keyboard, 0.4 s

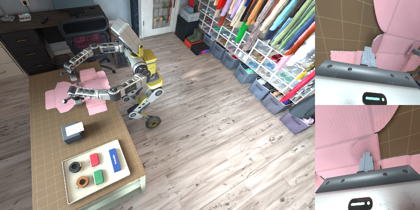R -678 1084 1030, -1 100 0, -41 0 91, 0. L -565 1045 778, -14 96 22, -40 -26 88, 0. Base. Camera 1104, 5 80 60, 100 -6 0

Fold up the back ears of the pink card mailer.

L> a16 r4 w37 i1 j1
